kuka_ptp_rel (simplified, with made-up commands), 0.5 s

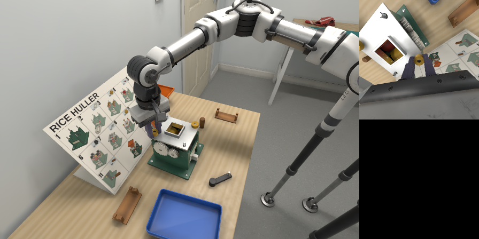R joints 40 101 -101 89 -78 79 89, 803 31 157, 0 1 -100, 68 74 0, 23. Torso joints 651. Base. Camera 669 437 614, 8 -71 -69, -100 -9 -2

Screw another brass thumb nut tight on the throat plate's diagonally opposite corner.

PTP_REL {A1 -1.21, A2 3.45, A3 -4.02, A4 -0.17, A5 3.73, A6 -3.39, A7 58.89}
GRIP(0.0)
